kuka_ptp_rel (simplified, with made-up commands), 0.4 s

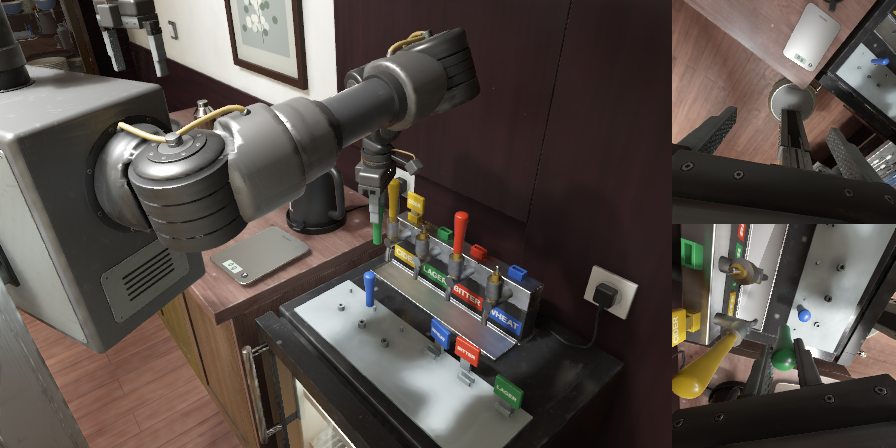R joints 100 25 -114 86 -70 10 54, 579 -226 235, 0 0 -100, -99 -12 0, 25. L joints 169 15 -144 122 -33 54 -172, 384 185 559, 0 0 -100, 0 -100 0, 110. Torso joints 938. Base. Camera -229 -616 766, 72 45 -53, 50 -86 -4

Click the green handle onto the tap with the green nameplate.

R: PTP_REL {A1 8.26, A2 1.54, A3 -6.44, A4 -6.11, A5 -0.21, A6 9.48, A7 -8.59}
R: GRIP(15.7)
L: PTP_REL {A1 -0.13, A2 -0.16, A3 0.01, A4 -0.27, A5 -0.01, A6 0.12, A7 -0.05}
